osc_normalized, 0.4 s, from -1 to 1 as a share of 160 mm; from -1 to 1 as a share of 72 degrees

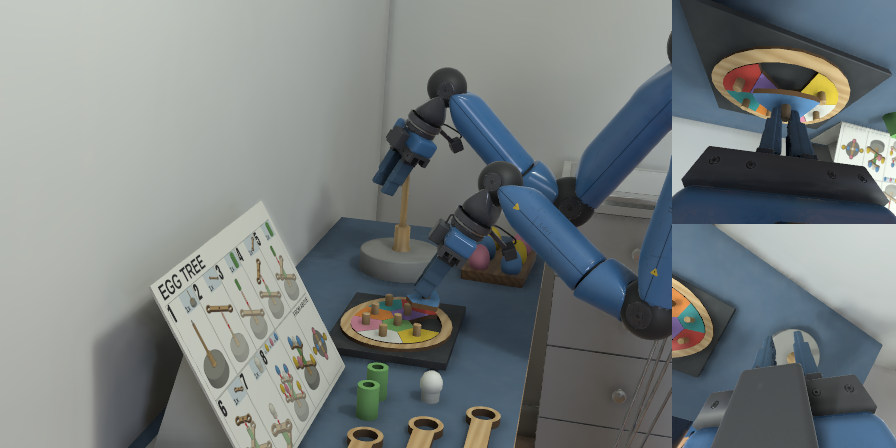R 627 -178 204, 47 4 -88, 61 -73 30, 28. L 499 71 93, 50 7 -86, -14 99 0, 13. Base. Camera 264 1714 686, 23 -93 -28, -97 -25 5

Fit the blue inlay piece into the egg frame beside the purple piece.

[0.000, 0.000, 0.000, 0.000, 0.000, 0.000, 0.40, -0.034, -0.013, -0.164, 0.002, 0.001, 0.002, 0.99, 0.000, 0.000, 0.000]
